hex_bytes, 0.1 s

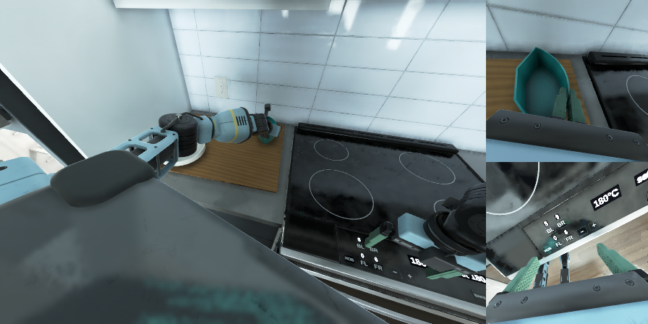R 364 422 112, 0 100 0, 85 0 -53, 110. L 156 463 688, 46 57 68, 83 -1 -56, 5. Base. Head 32 45. Camera 1437, 0 71 71, 100 0 0

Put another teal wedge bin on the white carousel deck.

8008008008008008000008887E278B81A8057DEFFF800800800800800
